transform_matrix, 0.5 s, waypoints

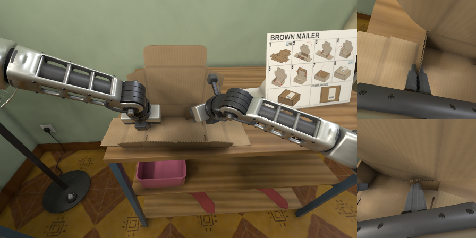R 557 -58 54, 65 39 -66, 51 -86 0, 0. L 521 110 26, 48 1 -88, 3 -100 0, 2. Base. Head 0 42. Camera 122 0 411, 74 0 -67, 0 -100 0
right matrix: 0.565 0.510 0.649 0.557 0.333 -0.860 0.387 -0.058 0.755 -0.003 -0.656 0.054; gripper: 0.000
left matrix: 0.878 0.027 0.477 0.521 0.024 -1.000 0.012 0.110 0.477 0.001 -0.879 0.026; gripper: 0.002
base: 0.000 0.000 0.000
head: -0.002 0.733

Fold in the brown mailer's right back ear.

right matrix: 0.567 0.550 0.614 0.555 0.423 -0.833 0.356 -0.062 0.707 0.058 -0.705 0.064
left matrix: 0.888 0.018 0.460 0.520 0.017 -1.000 0.007 0.110 0.460 0.001 -0.888 0.017; gripper: 0.000
base: 0.000 0.000 -0.001
